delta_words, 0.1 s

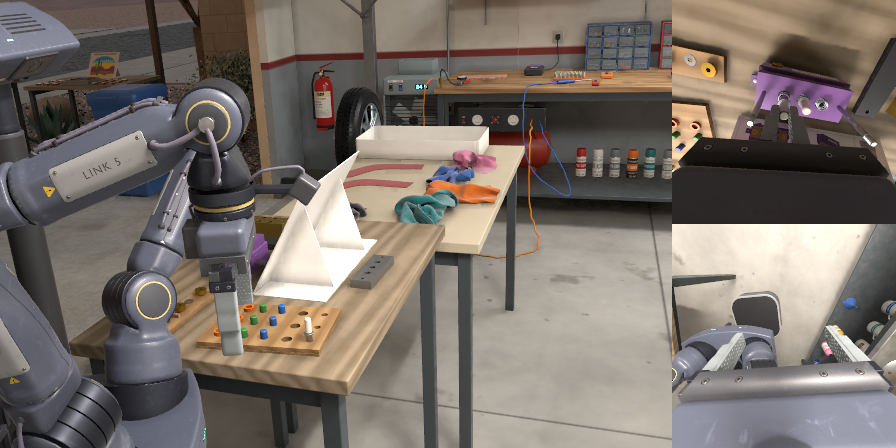R -130 344 702, 0 100 0, 3 0 -100, 110. L -314 576 1717, 0 100 0, 23 0 97, 13. Base. Camera 723, -2 33 94, 100 6 0

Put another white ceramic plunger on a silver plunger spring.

R right 0 L down 5 near 1 close 12
